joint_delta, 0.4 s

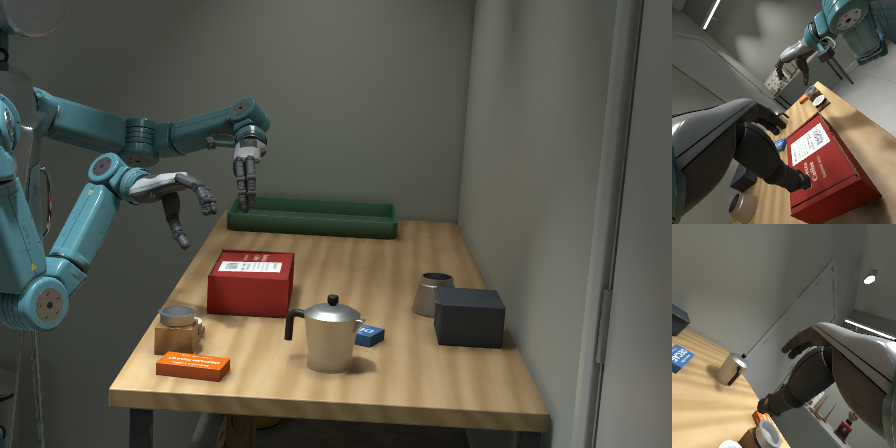R joints 20 -2 -45 130 -88 -104 41, 421 -213 184, 45 -59 -67, 40 -54 74, 80, tips 15 -1 124, 21 94 125, 4 94 125. L joints 75 29 -54 79 110 -73 -57, 533 56 176, 2 -35 -94, 10 93 -34, 80, tips 15 1 124, 21 -94 125, 4 -94 125. Torso joints 288. Base. Camera 297 -1983 548, 20 96 -19, 98 -19 6

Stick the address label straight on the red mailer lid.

R505499505506502502489499t500500500i500500500m500500500 L516516520461521453470501t500501500i500501500m500500500 B500500500
